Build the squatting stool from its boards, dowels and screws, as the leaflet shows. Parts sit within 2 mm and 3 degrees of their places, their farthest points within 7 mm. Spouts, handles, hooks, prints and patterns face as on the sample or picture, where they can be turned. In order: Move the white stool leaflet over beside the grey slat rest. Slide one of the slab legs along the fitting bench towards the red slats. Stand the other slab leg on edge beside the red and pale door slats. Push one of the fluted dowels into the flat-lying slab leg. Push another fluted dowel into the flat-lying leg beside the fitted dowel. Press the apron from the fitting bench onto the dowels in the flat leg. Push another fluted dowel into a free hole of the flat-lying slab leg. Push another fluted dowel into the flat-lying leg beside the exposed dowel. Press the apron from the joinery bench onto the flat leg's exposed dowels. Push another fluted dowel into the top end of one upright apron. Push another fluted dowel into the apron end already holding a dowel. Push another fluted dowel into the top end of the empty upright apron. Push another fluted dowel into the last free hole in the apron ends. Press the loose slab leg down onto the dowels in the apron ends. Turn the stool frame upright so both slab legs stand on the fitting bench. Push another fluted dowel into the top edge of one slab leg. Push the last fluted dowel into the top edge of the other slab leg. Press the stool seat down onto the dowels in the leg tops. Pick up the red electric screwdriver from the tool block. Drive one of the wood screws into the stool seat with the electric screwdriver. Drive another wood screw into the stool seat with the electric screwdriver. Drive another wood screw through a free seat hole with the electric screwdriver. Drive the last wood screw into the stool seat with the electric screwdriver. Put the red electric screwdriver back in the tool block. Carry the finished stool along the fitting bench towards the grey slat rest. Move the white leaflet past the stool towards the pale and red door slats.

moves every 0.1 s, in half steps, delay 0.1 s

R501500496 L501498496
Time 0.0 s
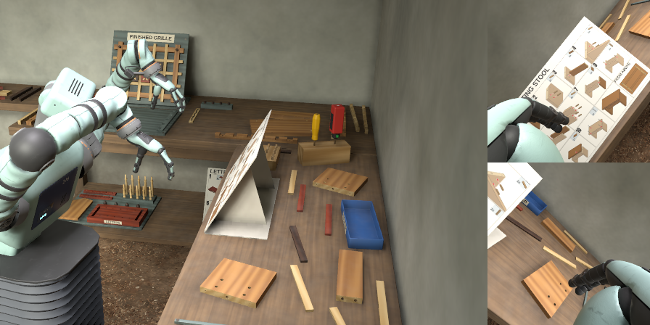C524 R443654579500600500596500471081t513490603i518589604m503590605e392613513 L440647687500600500404500529080t513510603i518411604m503410605e383652734

R500494500 L498494499
R498484499e496476517 L497482497e478486504
R497470497e489456519 L497468497e468466506
R494456498500500497500e484444521 L494456498500500497500e469452508
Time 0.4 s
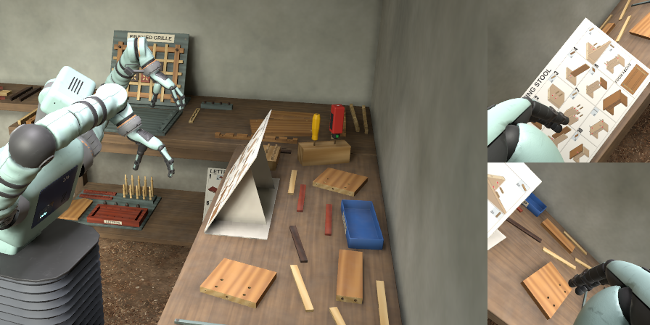C524 R443651579500600500596500471081t513490603i518589604m503590605e391611514 L439644688500600500404500529080t513510603i518411604m503410605e382650734

R497452497e486442522 L495450496e475450507
R500448497e485442524 L500446497e482448505
R503456497e487446524 L504454498e485454505
R504464495e490450521 L505460497e483460507
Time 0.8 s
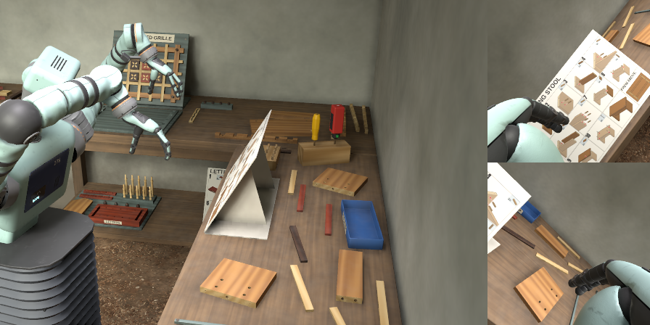C524 R441639579501600499596499471081t513490603i518589604m503590605e386599516 L438633688501600499404502529080t513510603i518411604m503410605e378638735

R504464495e493452520 L504460495e483460507
R503462497e492450522 L501460496e483460507
R501462496e492450522 L500460494e483460507
R501462496e493452520 L501460496e483460507
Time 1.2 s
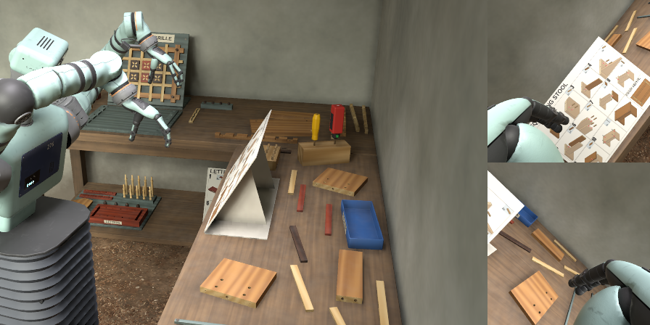C524 R442630579501600499596499471081t513490603i518589604m503590605e383588517 L438624688501600499404501529080t513510603i518411604m503410605e377627735

R504462495e493452523 L504458495e486460507
R505464497e493454523 L505460497e488462505
R505468497e494456522 L504466495e486468507
R504468495e496456520 L504464495e489468506
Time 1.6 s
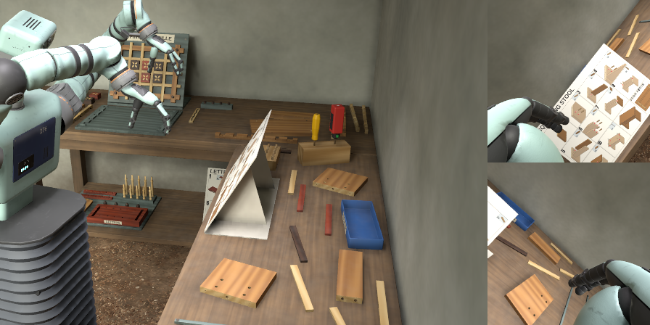C524 R442622579501600499596499471081t513490603i518589604m503590605e380579519 L439615688501600499404501529080t513510603i518411604m503410605e377616736

R504464495502500501500e494454522 L504462495502500501500e489464506
R504468495e497456521 L504466495e489466506
R504480495e501462520 L504476495e486474509
Re503476518 L505488494e491492508
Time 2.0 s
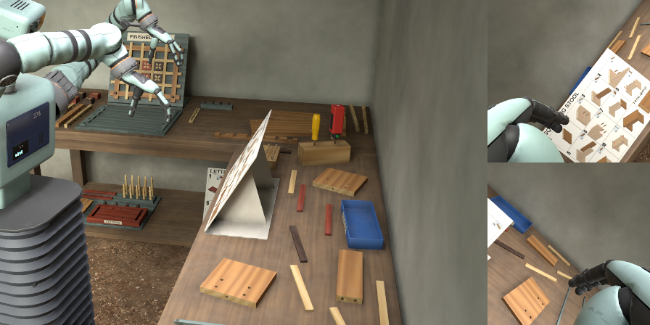C524 R442614579500600500596500471081t513490603i518589604m503590605e378570521 L439608687501600500404501529080t513510603i518411604m503410605e377607736

R504500495 L505498497
hold
hold
hold
